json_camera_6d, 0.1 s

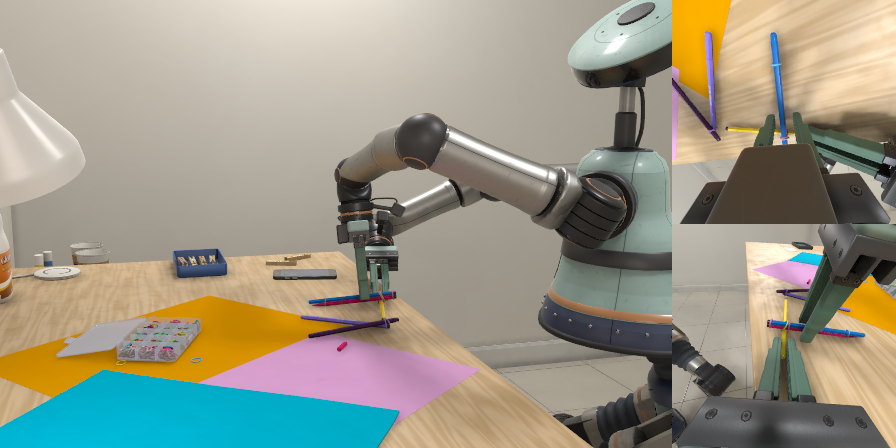R 87 137 1540, -1 55 -84, -100 1 2, 8. L 54 132 1504, 9 100 -2, 0 2 100, 26. Camera 417, 0 -98 -17
{"right": {"position": [0.087, 0.137, 1.540], "rotation": [-0.016, -0.835, -0.550, -1.000, 0.007, 0.019], "gripper": 0.008}, "left": {"position": [0.054, 0.132, 1.504], "rotation": [-0.996, 0.094, -0.003, -0.001, 0.023, 1.000], "gripper": 0.026}}

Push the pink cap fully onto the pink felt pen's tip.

{"right": {"position": [0.087, 0.137, 1.540], "rotation": [-0.016, -0.835, -0.550, -1.000, 0.007, 0.019], "gripper": 0.000}, "left": {"position": [0.054, 0.131, 1.506], "rotation": [-0.996, 0.093, -0.001, 0.001, 0.021, 1.000], "gripper": 0.026}}
